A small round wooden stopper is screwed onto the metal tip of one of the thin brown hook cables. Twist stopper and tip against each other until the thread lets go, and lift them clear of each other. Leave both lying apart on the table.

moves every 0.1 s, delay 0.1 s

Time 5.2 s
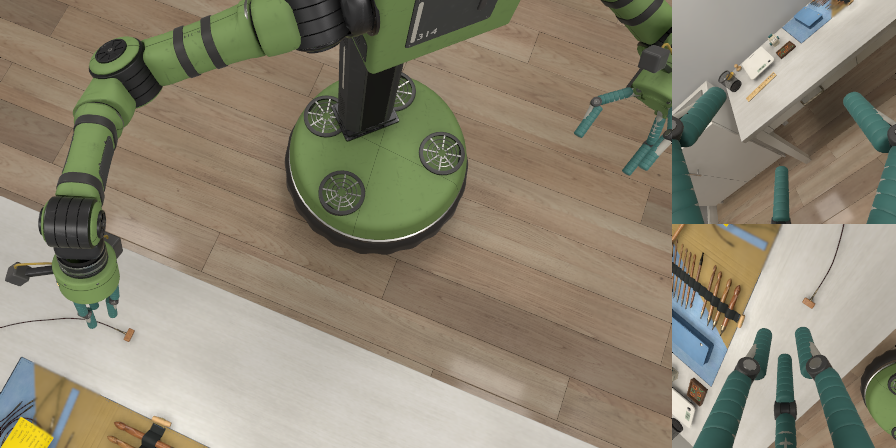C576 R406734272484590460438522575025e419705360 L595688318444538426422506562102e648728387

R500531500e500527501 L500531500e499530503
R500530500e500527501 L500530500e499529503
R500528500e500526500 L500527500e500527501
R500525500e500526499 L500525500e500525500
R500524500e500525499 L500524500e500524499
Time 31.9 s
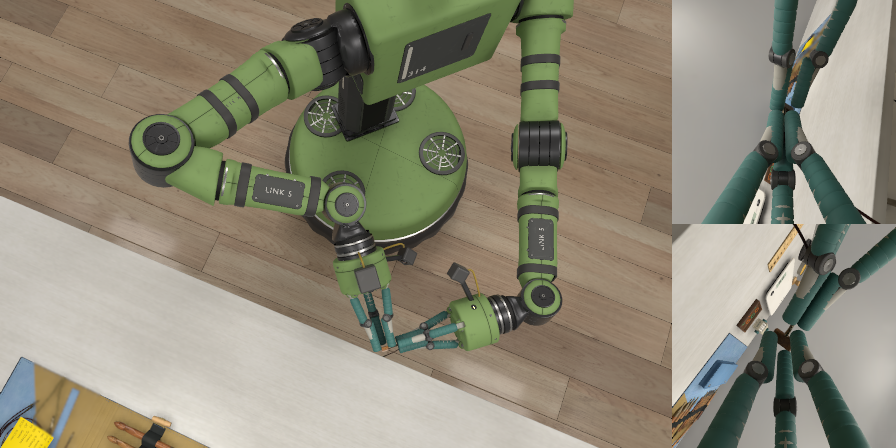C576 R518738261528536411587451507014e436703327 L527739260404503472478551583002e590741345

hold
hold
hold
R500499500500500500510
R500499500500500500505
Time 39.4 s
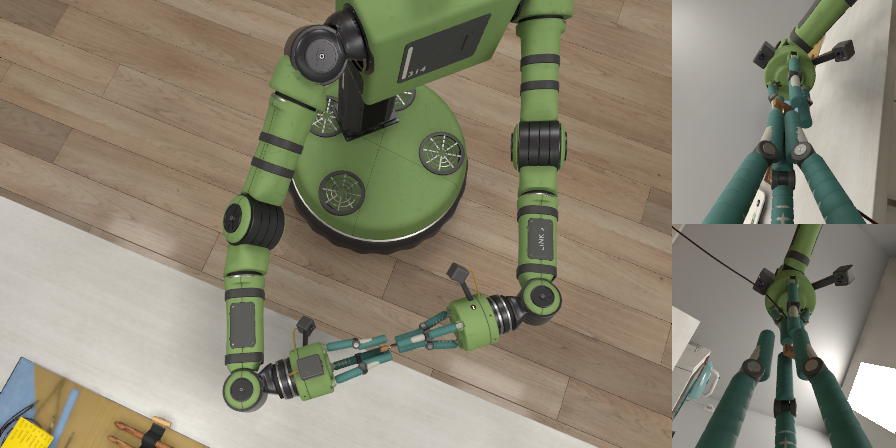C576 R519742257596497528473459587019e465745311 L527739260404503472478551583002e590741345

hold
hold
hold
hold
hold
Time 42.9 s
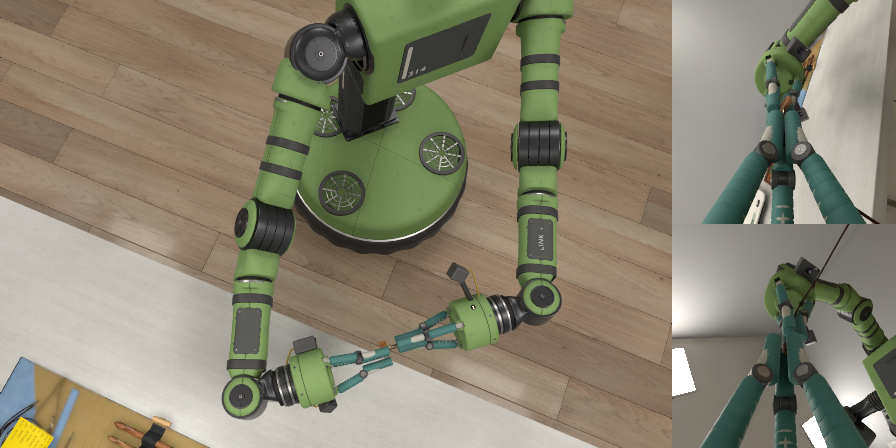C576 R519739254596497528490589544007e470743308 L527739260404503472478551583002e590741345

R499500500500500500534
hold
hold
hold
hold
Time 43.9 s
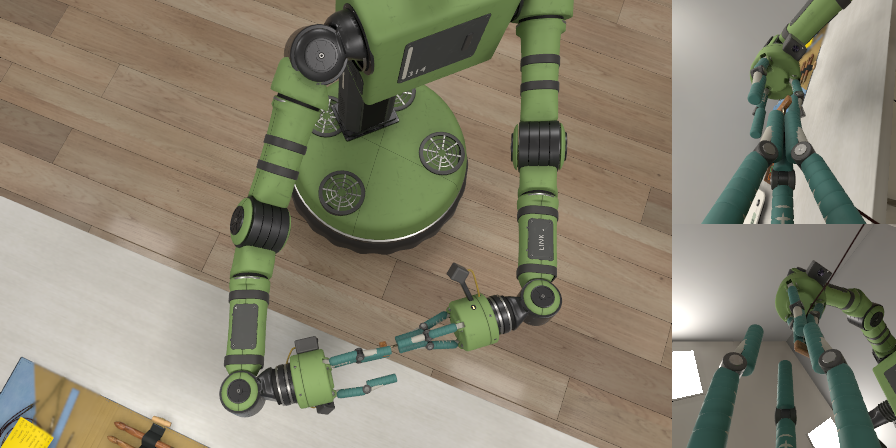C576 R519737252598498520493589545041e467745310 L527739260404503472478551583002e590741345

R499484499525503504500
R497490507525502504500e482505510
R495497513525502504500
R495507514525502503500
R496515512526501503500
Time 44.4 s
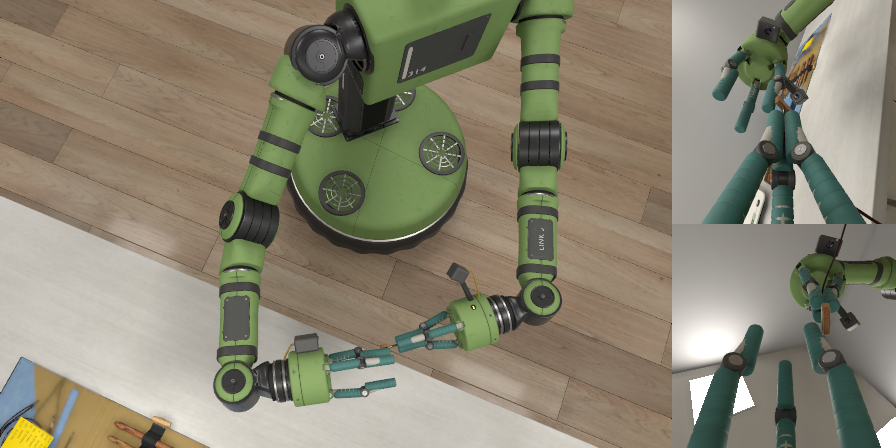C576 R519731251599499514491568573041e462745312 L527739260404503472478551583002e590741345

R498522506526501503500
R500525498526501503500
R502523491525501503500
R504518484525501503500
R506509481525501503500
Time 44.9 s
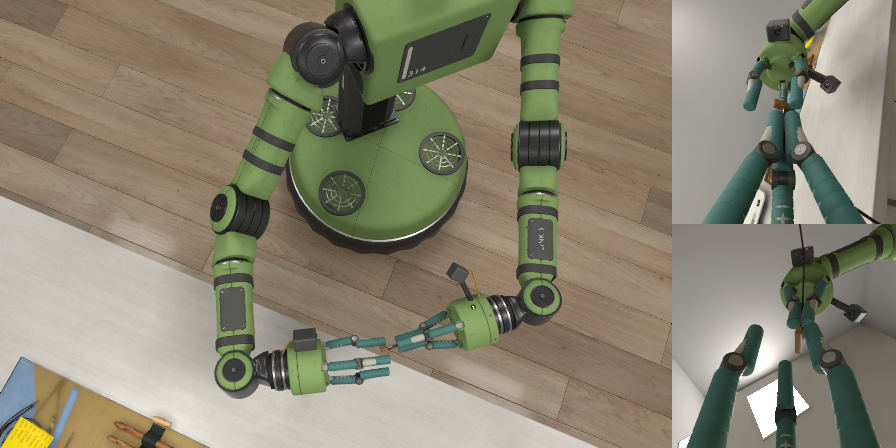C576 R518740253599499511490534594041e458749316 L527739260404503472478551583002e590741345

R506501481525501504500
R504493487525500504500
R501488494525500503500
R498487503525500503500
R496490511525501503500e479503511
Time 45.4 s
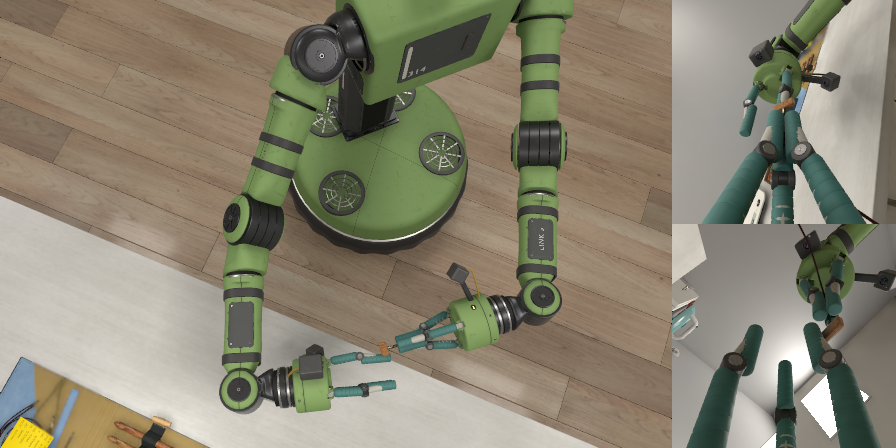C576 R520740247599500510490496599041e465744311 L527739260404503472478551583002e590741345

R494498517525500503500
R494506521525500502500
R495515519525499502500
R497521513526499502500
R499524505526499503500
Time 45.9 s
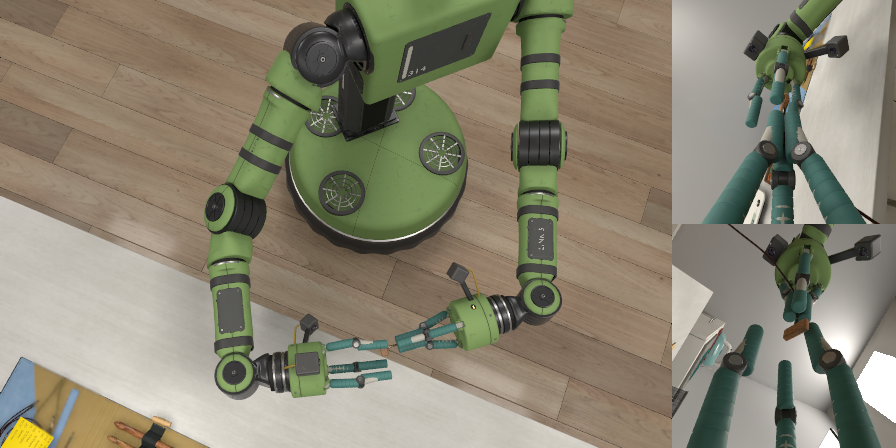C576 R518740253599500510491459591041e455747317 L527739260404503472478551583002e590741345

R502524497525499503500
R504518491525499503500
R506509487525499503500
R505499487525498503500
R504491490525498503500
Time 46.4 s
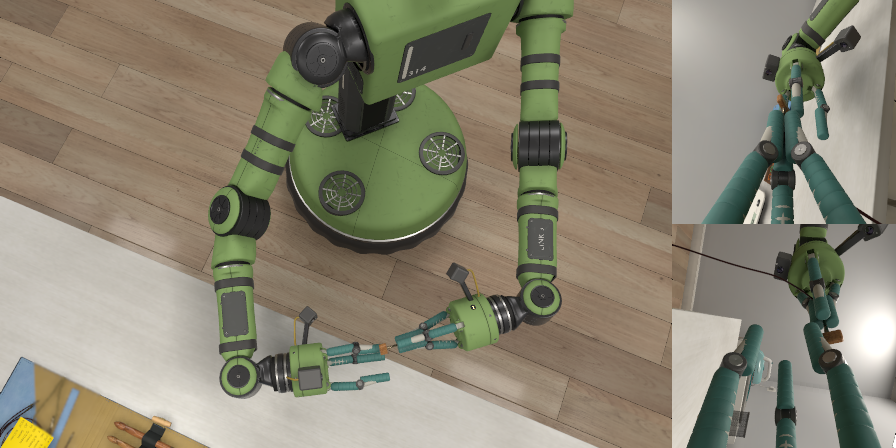C576 R518748252599500512492427568041e459748315 L527739259404503472478551583002e590741345

R501486498525498503500
R499484506525498504500
R496487515525498504500
R494492522525498504500
R493500524525498503500e476512519
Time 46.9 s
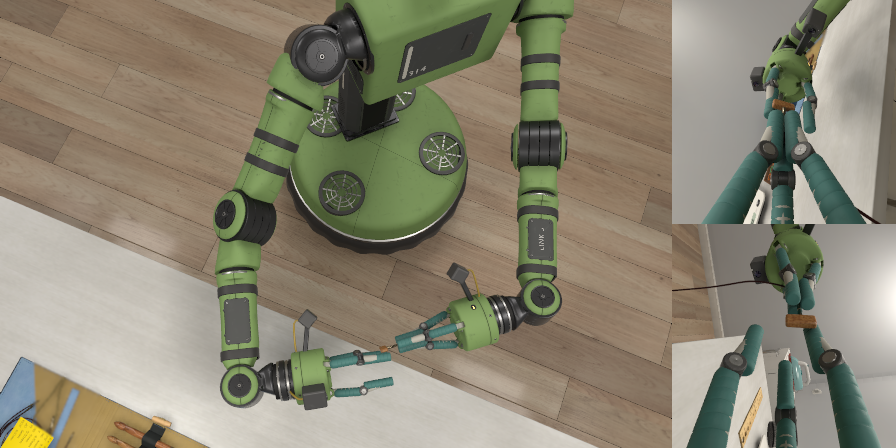C576 R519743252599500515495406535041e460745313 L527739260404503472478551583002e590741345

R494508523525498503500e482514518
R496515517526497503500e492513513
R498519510526497504500
R501518502525497504500
R503514494525497504500
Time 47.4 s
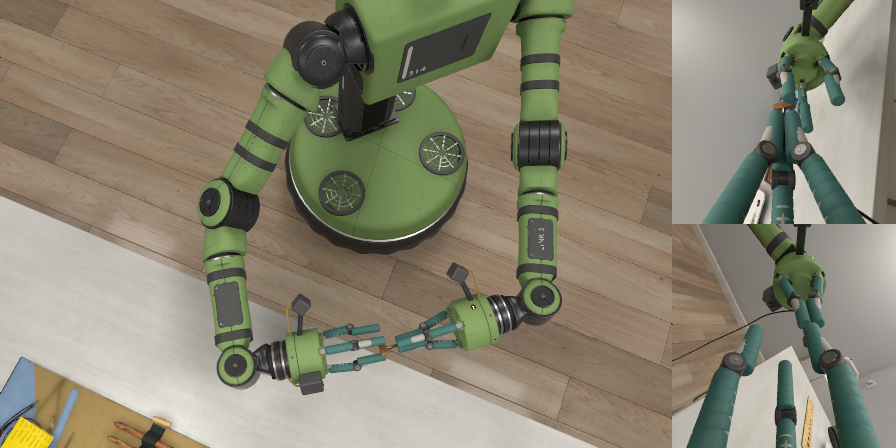C576 R517747260598499518500400497042e453749320 L527739260404503472478551583002e590741345

R504504489525497504500
R504496487525497505500
R503487491524497505500
R501480496524498506500
R498478505525498506500
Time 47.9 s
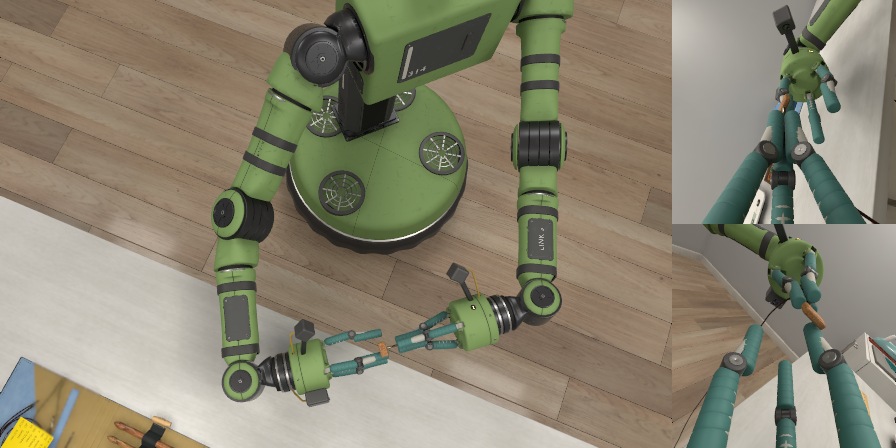C576 R518748257597498522507409460041e460747314 L527739259404503472478551583002e590741345

R495479513525498506500
R494486519525498505500
R493493522525498505500e479509517
R494502521525498506500e484512516
R495509517525498506500e491514513
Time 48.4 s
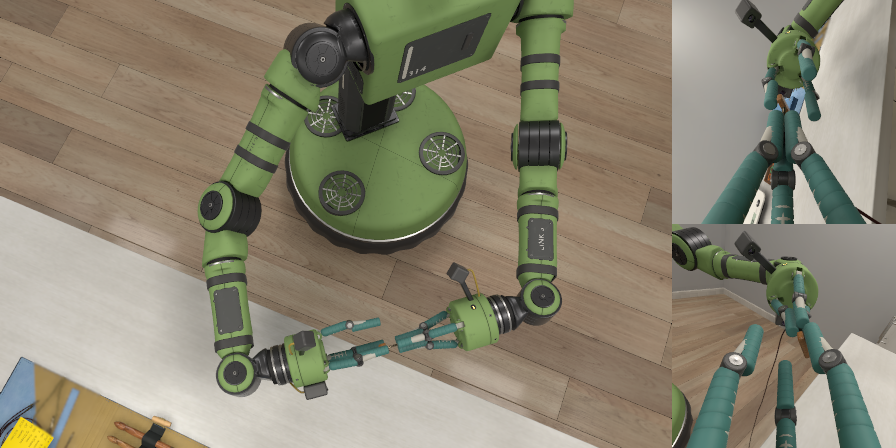C576 R516741262597498524516431430042e453746318 L527739260404503472478551583002e590741345

R497513508525498506500e500511506
R500514499525498506500
R503509491524498506500
R505502485524499506500
R505493484524499507500
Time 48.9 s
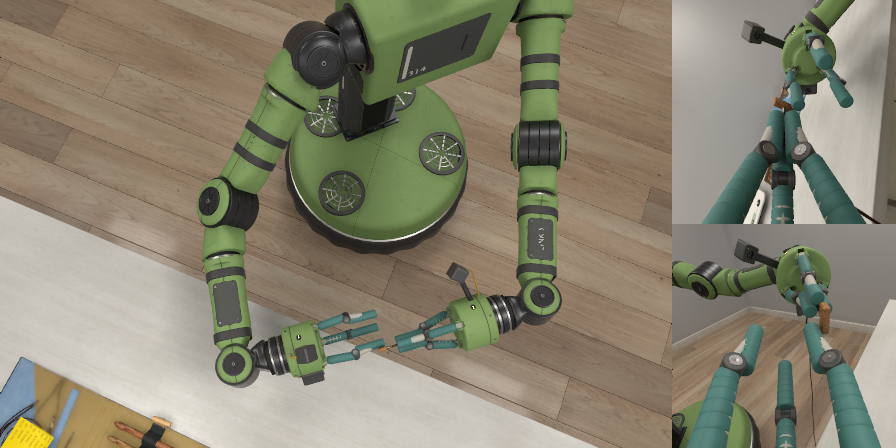C576 R515745265596497526523464410041e453750320 L527739260404503472478551583002e590741345

R504484485525499507500
R502477491524499507500
R500474498524499507500
R497477507524499507500
R495481513525500507500e482500511
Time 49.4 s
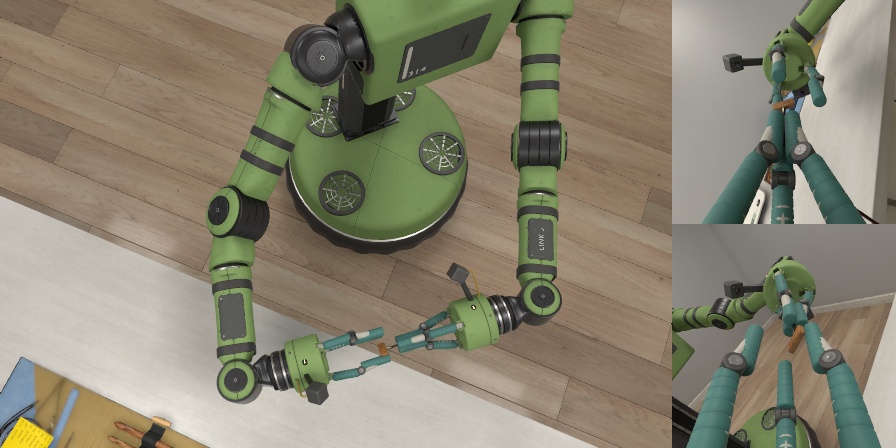C576 R517739260596497527527502404041e457744314 L527739259404503472478551583002e590741345

R494490517525500506500e482507513
R495499516525500506500e485510514
R497507511525499506500
R499513504525499507500
R502513495524499507500
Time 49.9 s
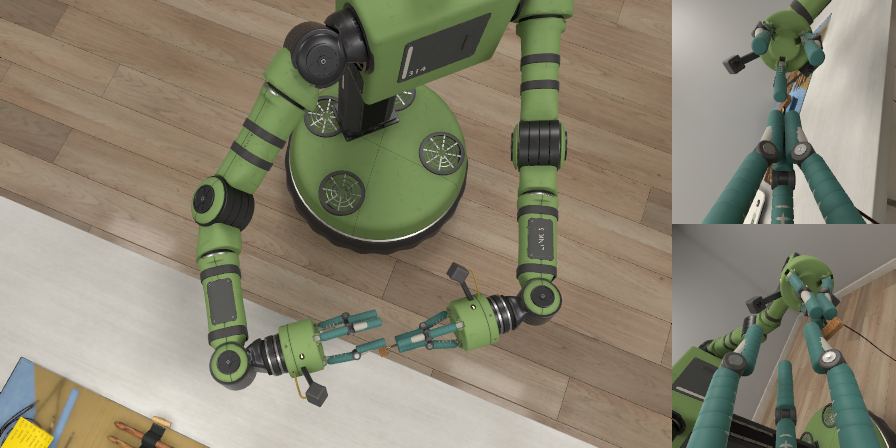C576 R515735266596497526525540412041e450746319 L527739260404503472478551583002e590741345

R504511487524500507500
R506504480524500506500
R507496477525500507500
R506489480523500506500
R504484486521500506500
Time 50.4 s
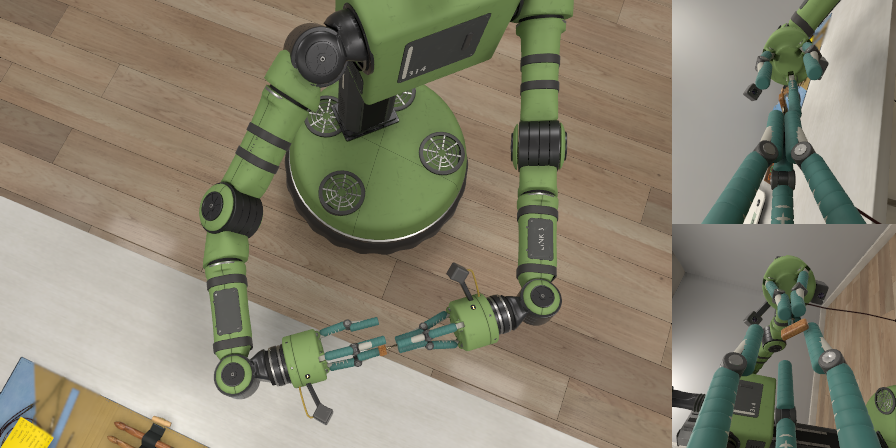C576 R516738260597497526520572433041e456744315 L527739259404503472478551583002e590741345

R502485492517501505500
R500488496512501503500
R500500497507500502500
R500513497503497500500
R501517496
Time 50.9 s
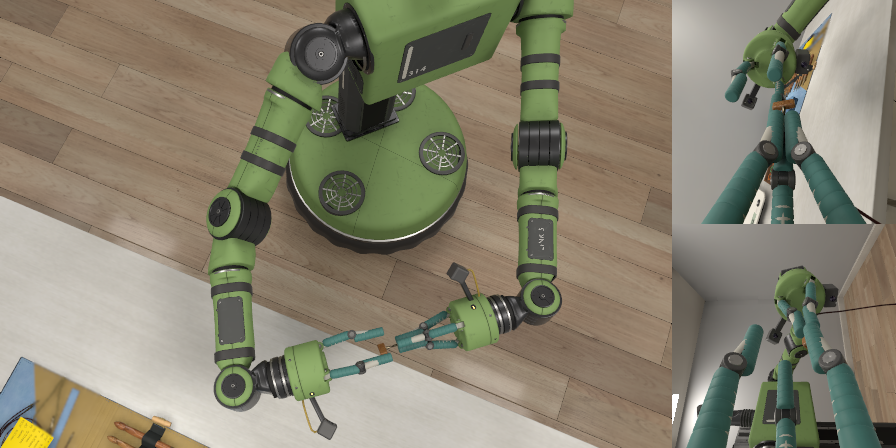C576 R517733256597497525515587452041e459740312 L527739260404503472478551583002e590741345

R502512498
R501504499500499500500
hold
hold
R500501500
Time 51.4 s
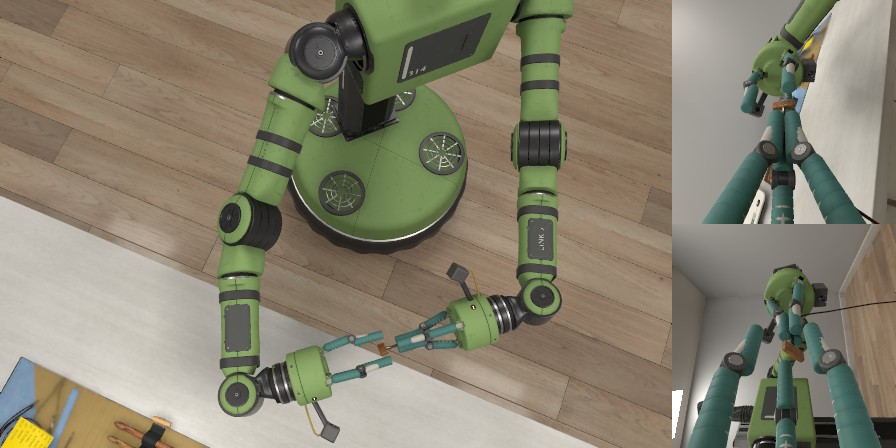C576 R518737255596497528516587454041e464740309 L527739260404503472478551583002e590741345

hold
hold
hold
hold
hold
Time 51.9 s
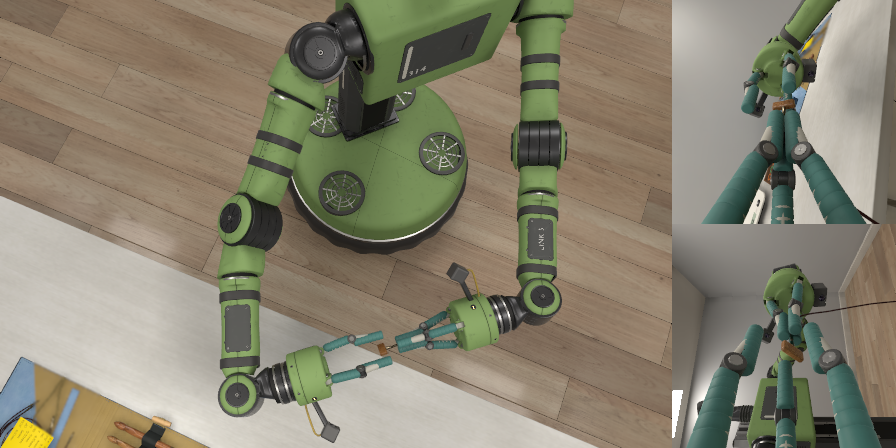C576 R518738255596497528516587454041e464740309 L527739260404503472478551583002e590741345

hold
hold
hold
hold
hold
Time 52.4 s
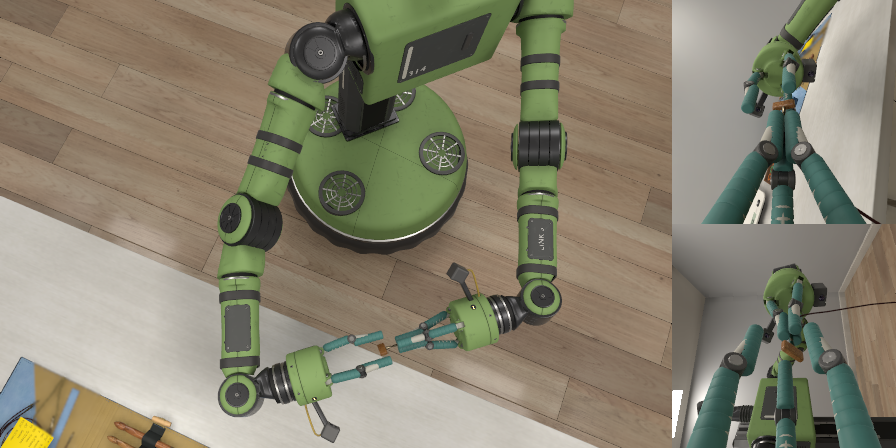C576 R518738255596497528516587454041e464740309 L527739260404503472478551583002e590741345

hold
hold
hold
hold
hold
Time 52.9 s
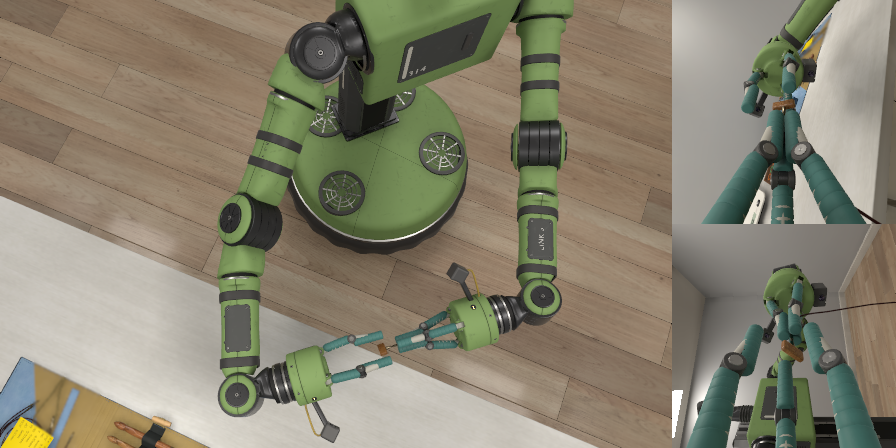C576 R518738255596497528516587454041e464740309 L527739260404503472478551583002e590741345

hold
hold
hold
hold
hold
